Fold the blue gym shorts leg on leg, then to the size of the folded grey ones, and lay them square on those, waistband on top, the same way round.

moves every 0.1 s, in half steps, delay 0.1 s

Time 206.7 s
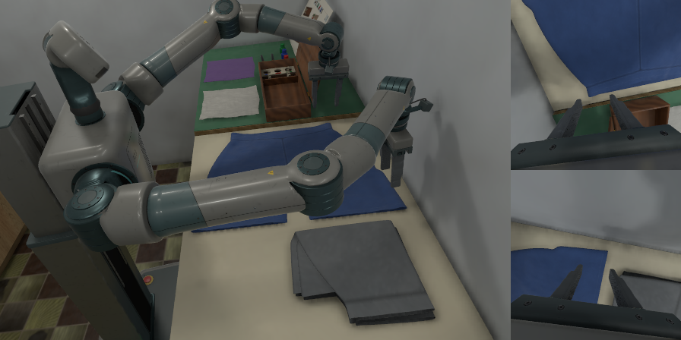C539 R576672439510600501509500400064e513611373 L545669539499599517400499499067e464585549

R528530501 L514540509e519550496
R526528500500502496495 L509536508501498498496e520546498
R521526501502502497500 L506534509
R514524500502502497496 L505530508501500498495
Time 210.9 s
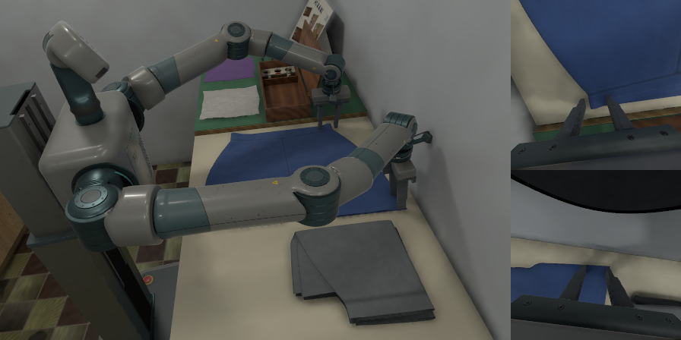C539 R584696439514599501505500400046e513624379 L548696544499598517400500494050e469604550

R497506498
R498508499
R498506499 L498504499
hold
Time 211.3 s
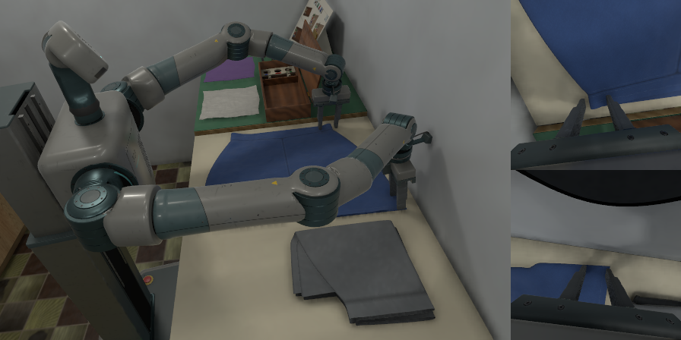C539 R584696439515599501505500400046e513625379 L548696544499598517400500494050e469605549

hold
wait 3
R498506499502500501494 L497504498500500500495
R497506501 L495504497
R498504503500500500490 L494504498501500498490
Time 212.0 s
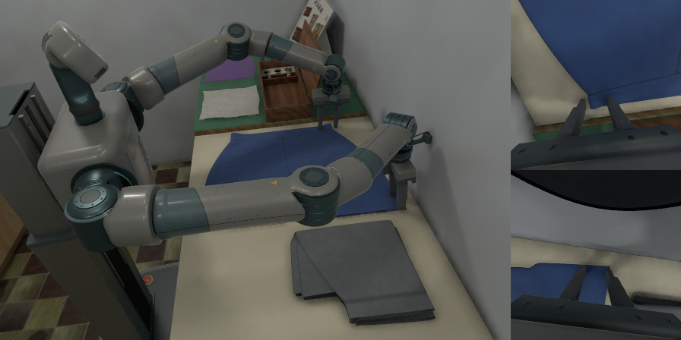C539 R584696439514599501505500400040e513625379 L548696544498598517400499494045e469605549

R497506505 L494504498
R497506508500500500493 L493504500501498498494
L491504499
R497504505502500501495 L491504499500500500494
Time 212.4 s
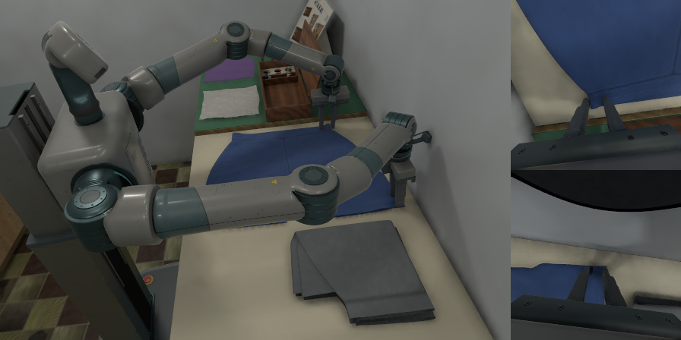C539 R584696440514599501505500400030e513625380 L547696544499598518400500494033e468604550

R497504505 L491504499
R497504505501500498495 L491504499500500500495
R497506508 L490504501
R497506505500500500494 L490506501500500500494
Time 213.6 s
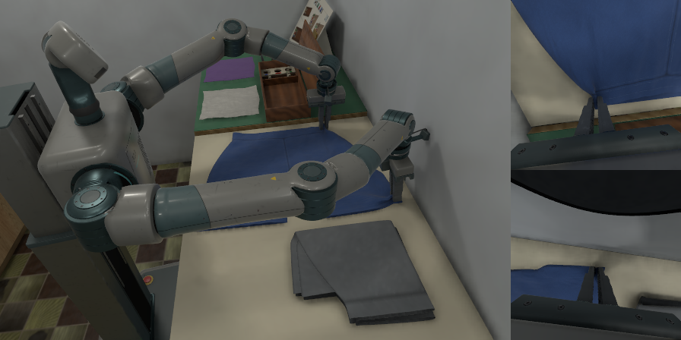C539 R584696442514599501506500400009e512625383 L544696543499599517400500494009e466603553

hold
hold
R497504501
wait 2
R494492501 L494498501498498499500
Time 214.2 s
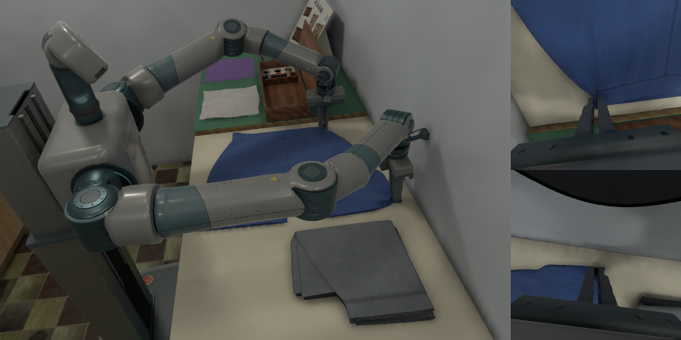C539 R584696443515599501505500400009e512625383 L544696543499598518400500494009e466603553

R493480500500498500500 L493492500
R490464501501498498500 L493482500499500497500
R489450498500500496500 L491474499500500496500
R488442497500500493500 L492468497502500494500
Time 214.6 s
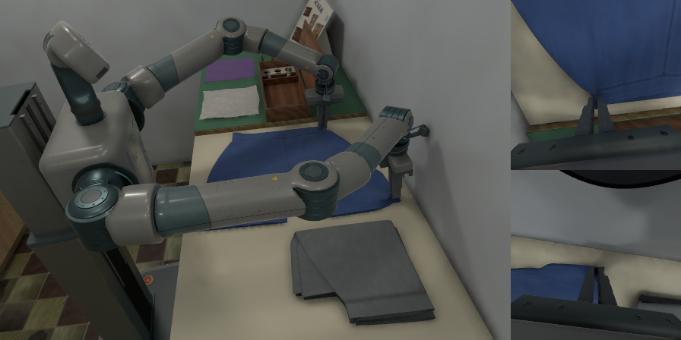C539 R583693444515599501506500400008e512624382 L543695544500599517400501494009e465602554

R485436498501500491500 L490466496500500493500
R482434498501500491500 L489464498500500493500
R479430499501500491500e498462473 L489460498500500493500
R475424498501500491500e497454472 L485458498501500491500
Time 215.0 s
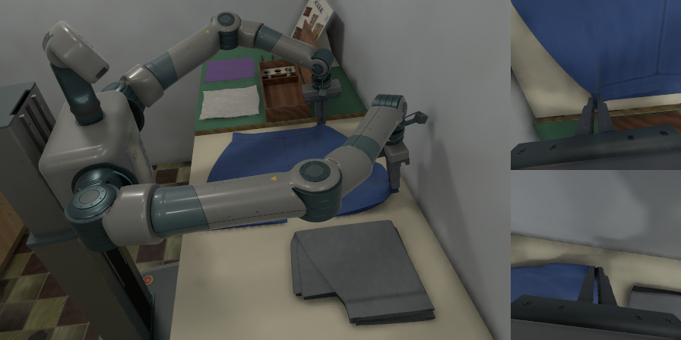C539 R581682443520598502506500400008e513618376 L542689543504598517400505494009e461598557

R469422497499500490500 L483456496501500491500
R464420496500500488500 L479458496501500491500
R460418496500500488500 L479456496501500491500
R456418495502500489500 L476456497501500491500
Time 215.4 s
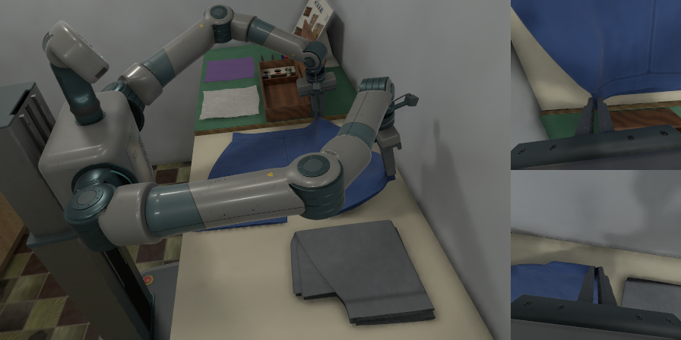C539 R576669443527596502506500400008e512610370 L539682543510598518401511494009e456593561

R448418496500500488500 L473454494501500491500
R444420495500500488500 L469456497500500488500
R437420495500500488500 L466456497500500488500
R433424493501500487500e488452471 L463460498500498488500e460476522
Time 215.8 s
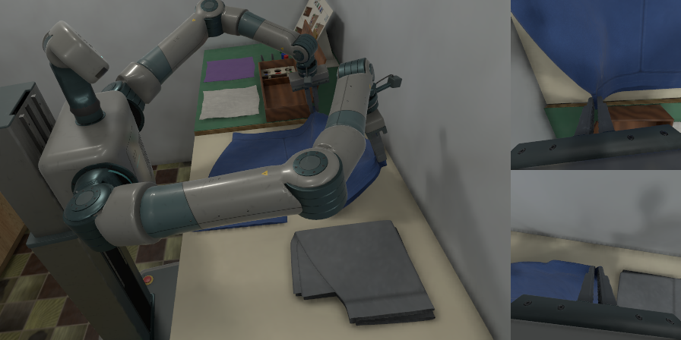C539 R567655443534594502506500400008e511602364 L534674543516597518402518494009e450589565

R428428494501500487500 L462460497501500491500
R424432492500500488500 L458462495501500491500
R422436493500500488500 L457464494502500489500
R417442492500500488500 L456470495500500488500
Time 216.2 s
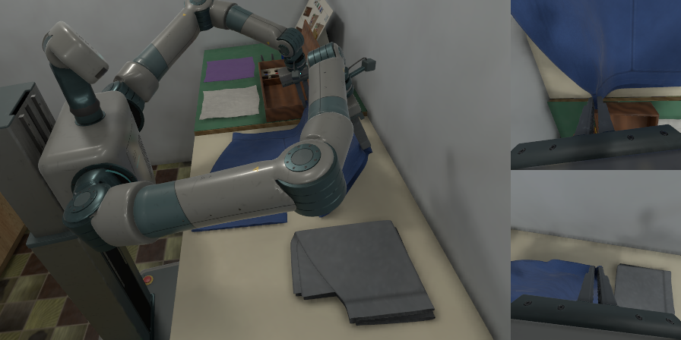C539 R554642442542591503506500400008e509594358 L528668542522596518403524494009e441584570

R414446493500500488500 L454472497500500488500
R414452493500500488500 L453474496499500490500
R413458492500500488500e485460493 L453476496501500491500
R414464493500500488500 L454480494501500491500
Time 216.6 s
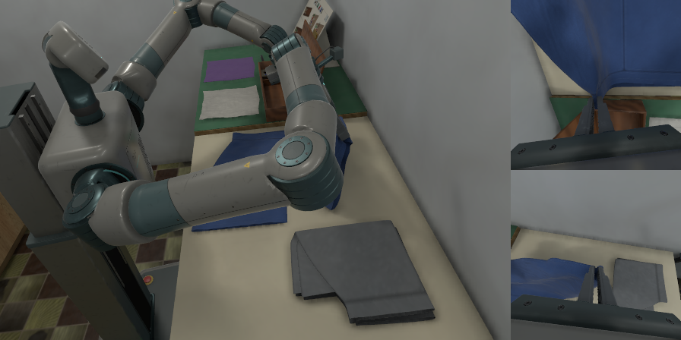C539 R540633441549587504507500400008e506587355 L520663542529594519405531494009e432583575

R413468492500500488500 L456482495501500491500
R415474491499500490500 L456486495501500491500
R419480493499500490500e481454507 L457486497501500491500e460500518
R422484493501500491500e473440509 L458490495501500491500
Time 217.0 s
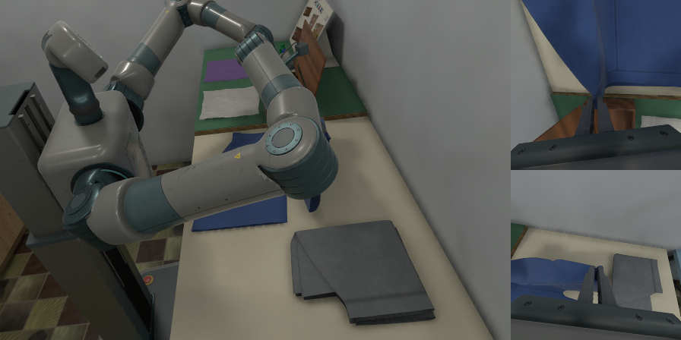C539 R525628440556583504507500400008e504580354 L512660541535592519407536494009e424583580

R424488492501500491500e474444512 L458492495500500493500e467516519
R429490493501500491500e481460514 L461496494500500493500e472528522
R436496493500502493500e485470519 L464496496500500493500e474532522
R442498494500502493500e481462519 L469498497e478524517
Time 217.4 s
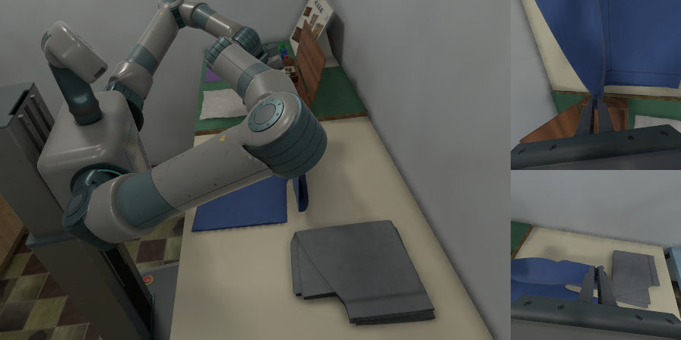C539 R512626440561579505507500400008e499570356 L505659541540590519409541494009e417585583

R447500495500500493500e473452516 L472498496500500496500
R452500493e476458516 L474498496500500496500
R461500494500500496500e484472514 L479498496
R475500494
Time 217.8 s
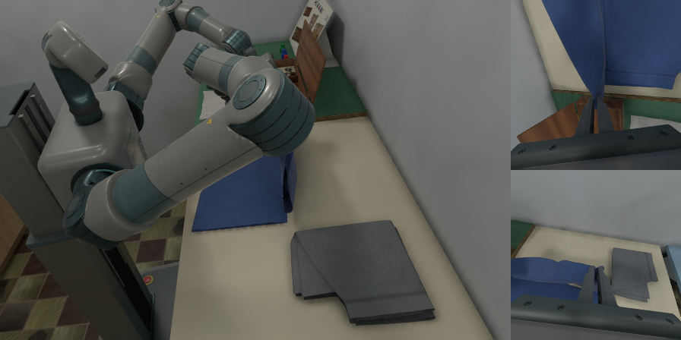C539 R503626439564577504507500400008e495563359 L501659541542589519410544494008e412589586

L494500498501500498500
hold
hold
hold
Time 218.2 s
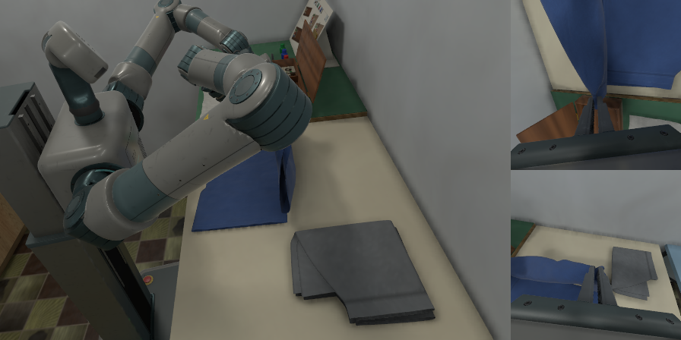C539 R502627439565576504506500400008e494561361 L500660541543588519411545495008e411589587

hold
R498498499
hold
hold
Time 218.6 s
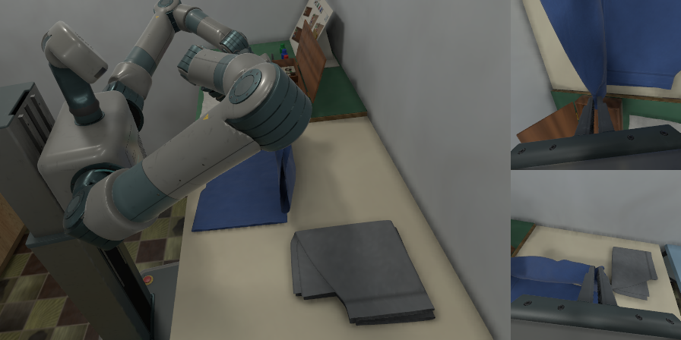C539 R501626439565576504506500400008e494561361 L500660541543588520411545495008e411589587

hold
hold
hold
hold
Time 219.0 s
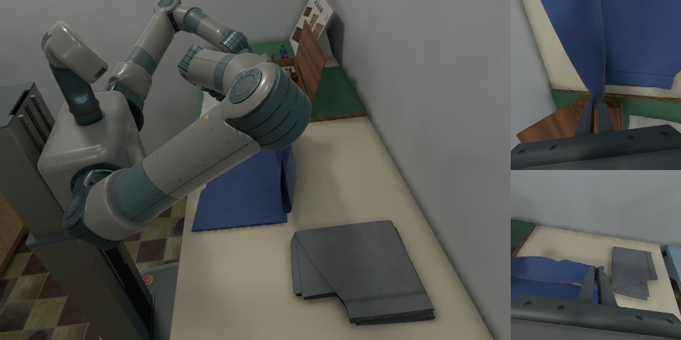C539 R502626439565576504506500400008e494561361 L500660541543588520411545495008e411589587

hold
hold
hold
hold
L499496497
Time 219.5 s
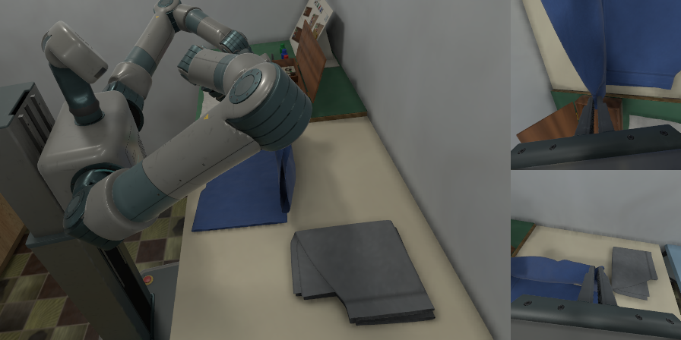C539 R502626439565576504506500400008e494561361 L500660541543588520411545495008e411589587

R499498497 B499500500
R501498498 L501496498 B498500500
R504498498 L504498498 B497500500
R504498498 L506498499 B497500500
R507498497 L508498498 B496501500
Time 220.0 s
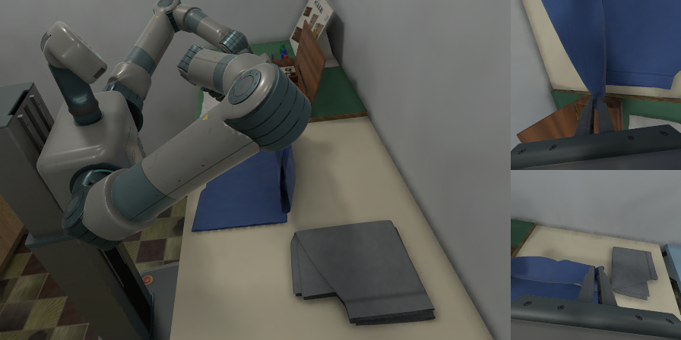C539 R501626439565576504506500400008e493561361 L500660541543588520411545495008e411589586

R510498499 L510496499 B495501500
R512498500 L512496500 B494501500
R512496500 L512496500 B494500500
R515498498 L514498500 B493500500
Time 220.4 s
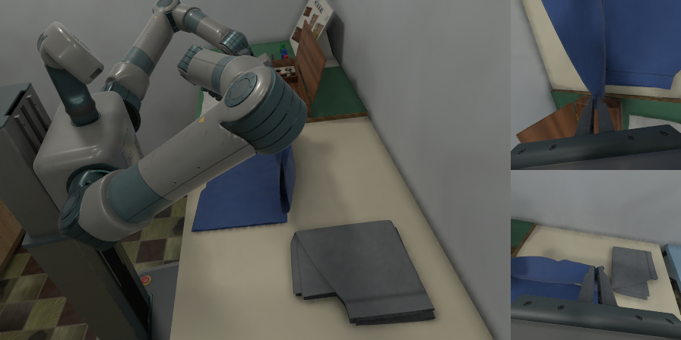C539 R501627439565576504506500400008e492562360 L500660541543588520411545495008e410589586

R517498499 L517498499 B492501500
R518498497 L520498498 B491501500
R519496500 L519496500 B490501500
R522498500 L522498500 B490501500
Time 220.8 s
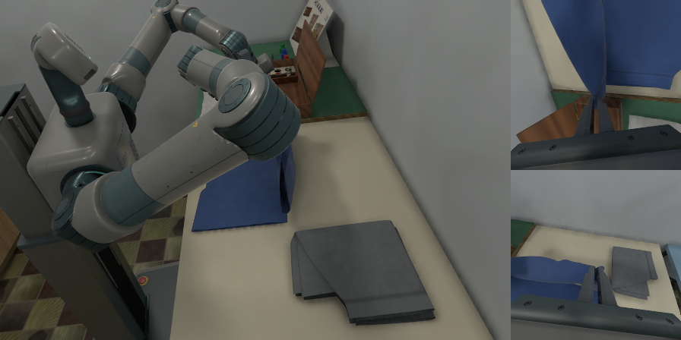C539 R501627439564576504506500400008e489563358 L499660541543588520411545495008e409589585

R523498498 L523496501 B489501500
R526498500 L525498502 B489501500
R526498500 L527496503 B488501500
R526498500 L528496501e525492487 B488501500
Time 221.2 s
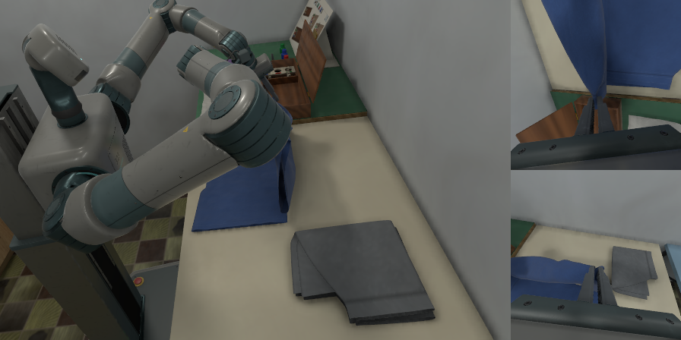C539 R501627439564576504506500400008e486565357 L499660541543588520411545495008e407588583

R528498501 L531498500e525490487 B487501500
R531498500 L531498500 B486501500
R531498500 L531498500 B485501499
R532496502 L531496500 B485502499
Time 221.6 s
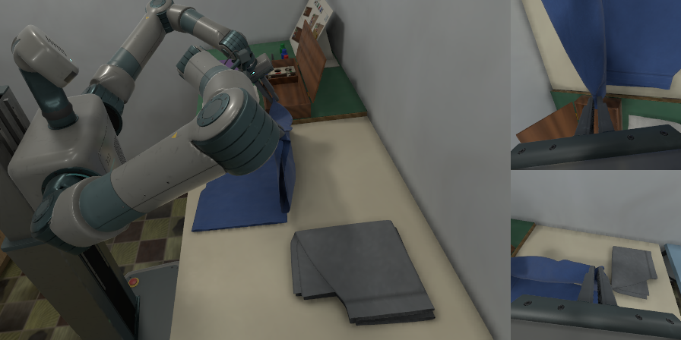C539 R501627439564576504506500400008e481567355 L499660540543588520411545495008e405587581

R532496501 L534496503 B485502500
R535498501 L536498504 B485501500
R535498501 L537498502 B484501500
R538498500 L538496500 B484502500
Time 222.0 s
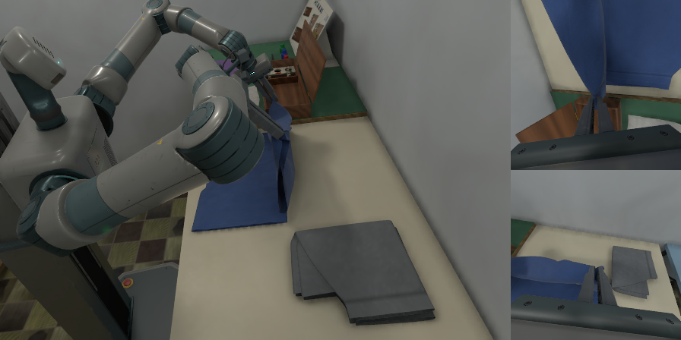C539 R500626439564576504506500400008e476569353 L499660540543588519411545495008e403587578

R537496502 L538496500 B483502500
R537496502e504508498 L538496503 B483501500
R537498502 L538496503 B483501500
R539496499 L538496500 B483501500
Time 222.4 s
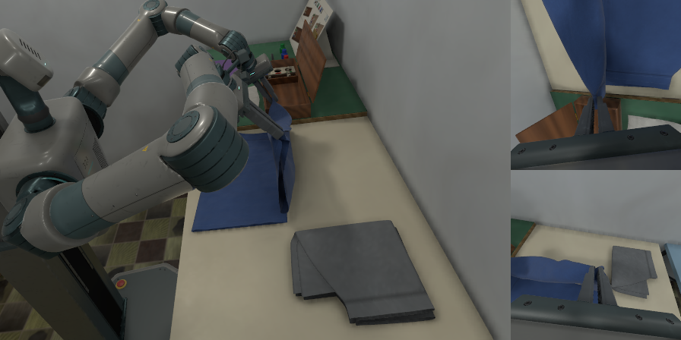C539 R500627439564576504506500400008e469571352 L499660540543588519411545495008e400587575

R539498501 L539498501e532496480 B483502500
R541498502 L538498503 B482502500
R538498503 L540496504 B482502500
R539498501 L539496501 B482501500
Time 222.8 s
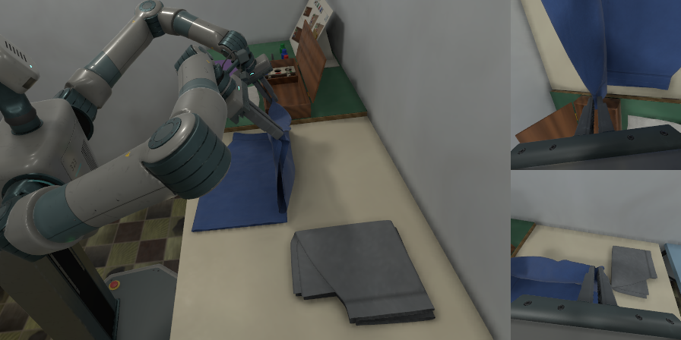C539 R500626438564576504506500400008e463572351 L498660540543588519411545495008e398586571

R539496501 L539496501 B483501500
R542498501 L540498500 B483502499
R541498502 L541496502 B483502499
R538498503 L540496504 B482502500
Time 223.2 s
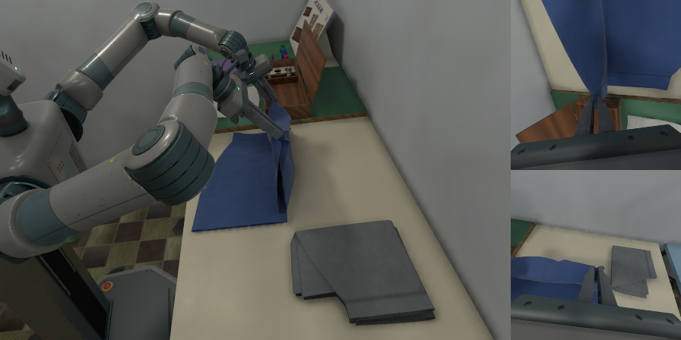C539 R500626438564576504506500400008e456575350 L498660540543588519411545495008e395587567

R537496502e505506508 L538496503 B482501500
R537496502 L538496503 B483501500
R538496500 L539496501 B483501500
R539500501 L539498501 B483502500
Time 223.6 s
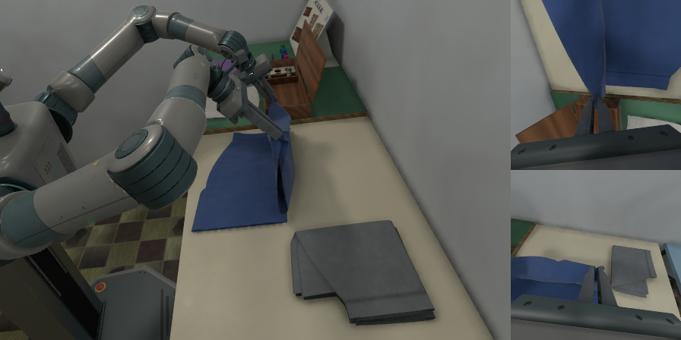C539 R499626438565576504506500400008e449576350 L498660540543588519411545495008e393587563

R537498502 L537498502 B484502500
R534496502 L535496501 B484502500
R535498501 L536496504 B484501500
R535498501 L535498501 B484501500
